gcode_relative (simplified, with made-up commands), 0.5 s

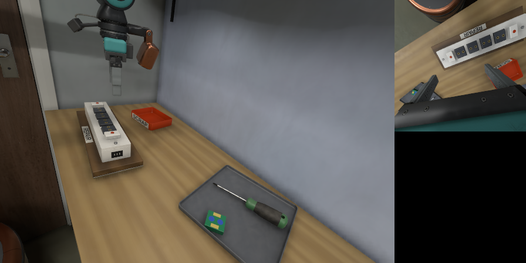R 596 121 231, 0 0 -100, -5 100 0, 110. Camera 584 -435 389, 43 78 -45, 90 -39 19

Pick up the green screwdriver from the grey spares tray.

G91 G1 X52.8 Y-51.7 Z2.8 A0.1 B-0.1 C31.9 S110.0
